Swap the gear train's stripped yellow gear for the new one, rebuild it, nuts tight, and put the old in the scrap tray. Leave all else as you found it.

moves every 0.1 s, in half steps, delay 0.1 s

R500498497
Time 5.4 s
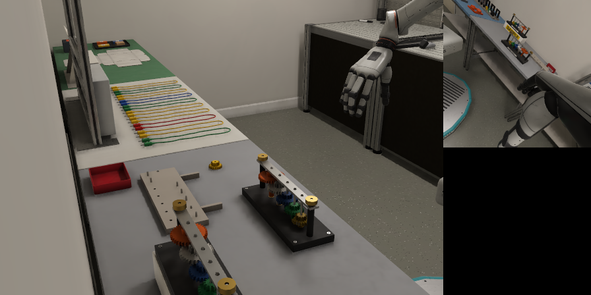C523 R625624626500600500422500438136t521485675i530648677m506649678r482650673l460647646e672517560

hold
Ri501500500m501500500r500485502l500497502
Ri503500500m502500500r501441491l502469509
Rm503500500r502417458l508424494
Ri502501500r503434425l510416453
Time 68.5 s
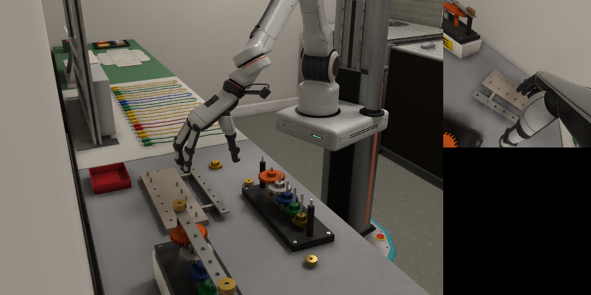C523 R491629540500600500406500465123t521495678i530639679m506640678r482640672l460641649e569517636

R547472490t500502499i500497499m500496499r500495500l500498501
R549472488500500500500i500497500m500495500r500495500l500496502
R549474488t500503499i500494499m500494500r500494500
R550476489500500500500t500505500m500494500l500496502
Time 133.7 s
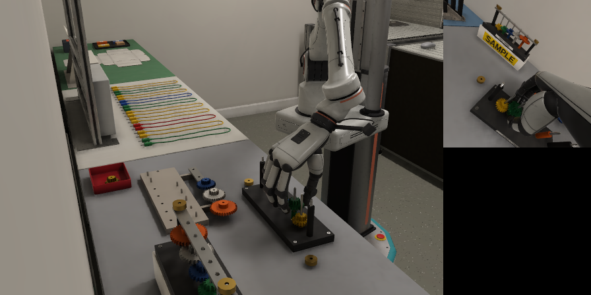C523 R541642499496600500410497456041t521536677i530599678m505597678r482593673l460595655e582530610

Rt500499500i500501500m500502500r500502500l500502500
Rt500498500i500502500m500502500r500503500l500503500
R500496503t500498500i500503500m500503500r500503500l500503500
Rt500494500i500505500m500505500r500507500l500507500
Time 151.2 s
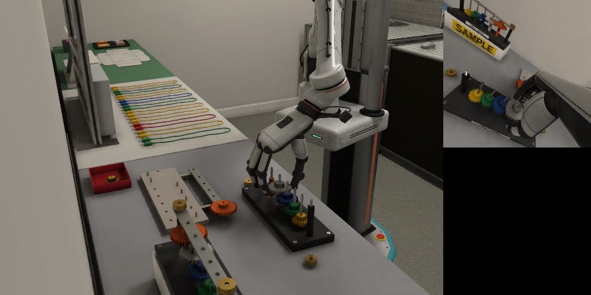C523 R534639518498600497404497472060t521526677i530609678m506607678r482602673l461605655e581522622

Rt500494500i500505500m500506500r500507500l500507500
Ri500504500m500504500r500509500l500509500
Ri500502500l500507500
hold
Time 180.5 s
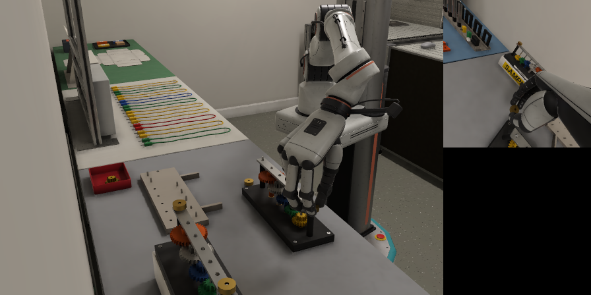C523 R546620470500600499417499445018t522546676i533584677m508586678r486561579l469560572e582544598

R508508563503540500500
R505520541504518501500
R502520520504504501500
R501512508
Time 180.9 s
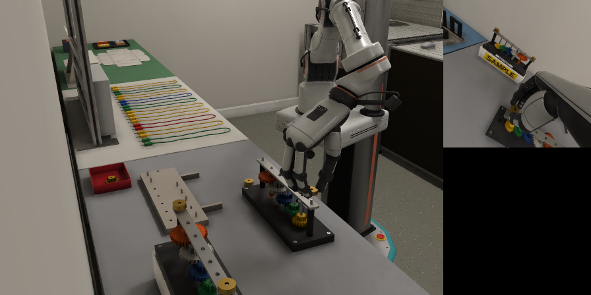C523 R547621481500600498406499465018t522546676i533584677m508586678r486561579l469560572e584540601

hold
hold
R502498504502500501500
R505500504503500503500
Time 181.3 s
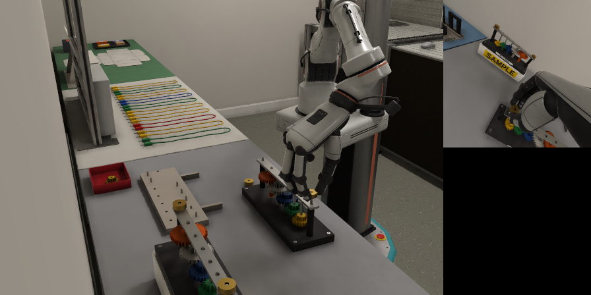C523 R547623481499600500406499465018t522546676i533584677m508586678r486561579l469560572e584540601

R503504503
R502506501
R500506503
R500504503
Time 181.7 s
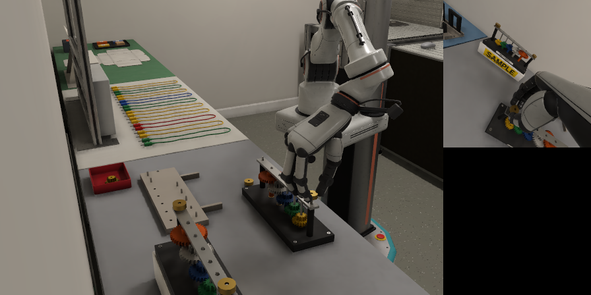C523 R548624481498600501406499465018t522546676i533584677m508586678r486561579l469560572e584541600

hold
hold
hold
R500504503t500506499i500497500m500497499
R500508503t501500500i500499500m500499500
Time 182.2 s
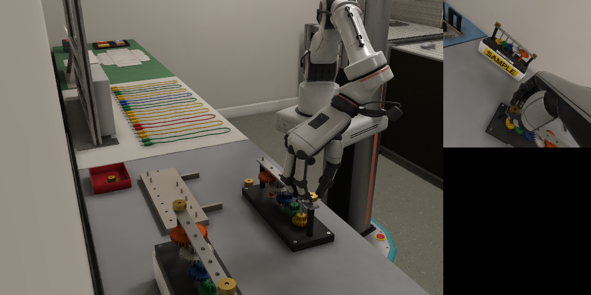C523 R548625481498600501406499465018t522546676i533584678m508586678r486561579l469560572e584541600

R502506504t500499500i500501500m500501500
Rt500499500i500502500m500502500
Rt500498500i500503500m500503500
Rt500497500m500503500
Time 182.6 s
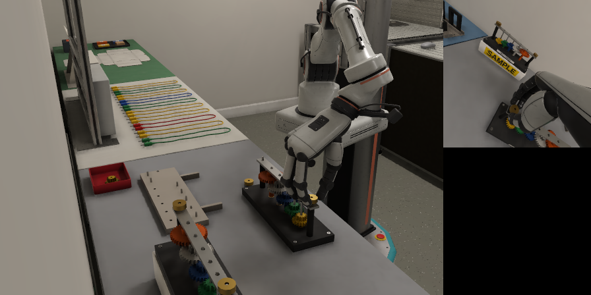C523 R548626482498600501406499465021t522544677i534586678m508587678r486561579l469560572e584541599

Rt500492500i499509500m500509500r500498505l501498505
Ri500509500l500498504
Rr500496506l501497508
Rm501502500r500498507l500499505
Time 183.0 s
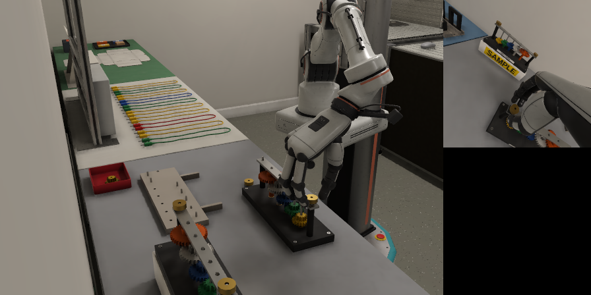C523 R548626482498600501406499465038t522537677i534596678m508596678r486559584l469558576e584541599

R494496501t500499500r500499506l500500504
R484494497497500497500r500501505l500500502
R480494489r500500503l501500502
R485496477r500500503l501500502
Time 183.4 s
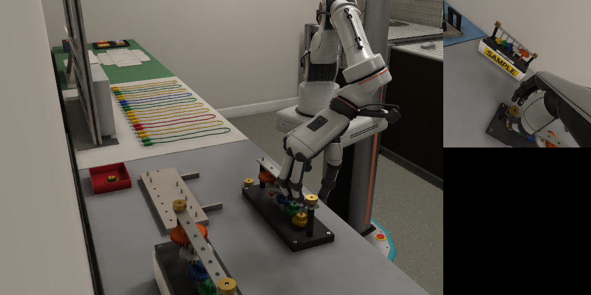C523 R546626481500600500406500465040t521536677i534597678m509597678r486557592l469556582e583542599

R487498471l501500502
R479498475t501505499l500499501
R469498487t501507499l500499501
R462498500t499508499
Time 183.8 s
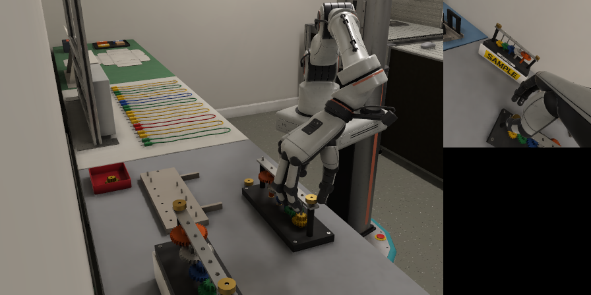C523 R542626475500600500406500465045t523530677i534597678m509597678r486557594l469556584e581549594

R463498516t497509499
R472498534t493507499
R489498545t488504499
R509498543t488497500
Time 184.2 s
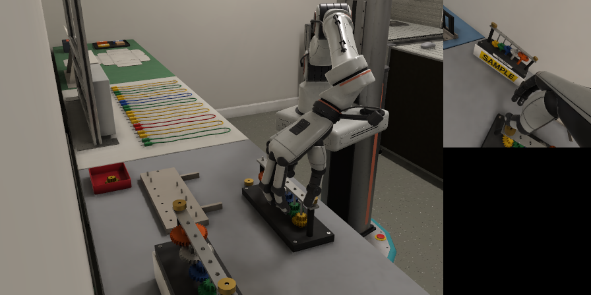C523 R536626478500600500406500465033t525543676i534597678m509597678r486557594l469556584e579544598

R526500532t493494500
R534500515t498493501
R534498499t502494501
R527498486t504496501
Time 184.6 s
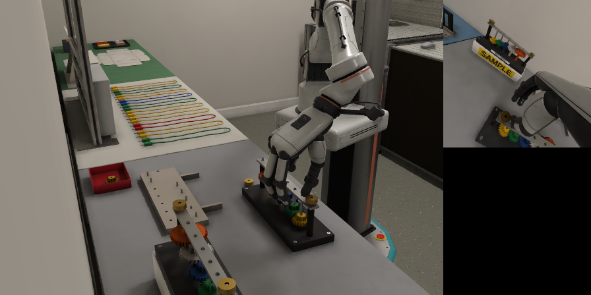C523 R541626483500600500406499465038t515538676i534597678m509597678r486557594l469556584e582540601

R517498476t506497501
R510498469t508500501
R497498469t509504500
R480498474t507506500
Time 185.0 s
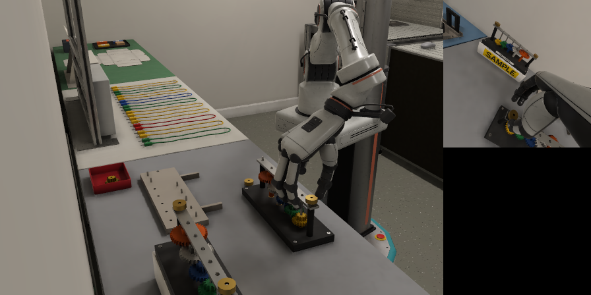C523 R545626478500600500406500465047t520529677i534597678m509597678r486557594l469556584e583546596

R469498487t503507499
R465498502t500507499
R465496518t497506499
R473498532t494504499
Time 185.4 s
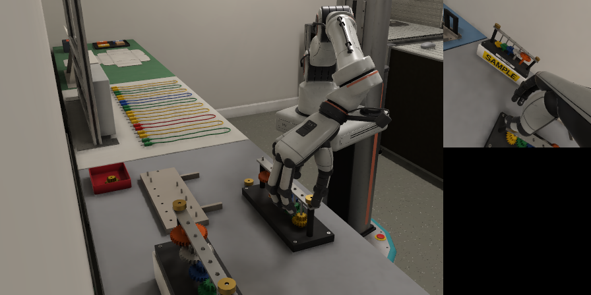C523 R539626475500600500406500465041t528535677i534597678m509597678r486557594l469556584e581549594

R487498541500500500500t489503499
R507498545t487497500
R525500533t491493501
R536500516t493489502
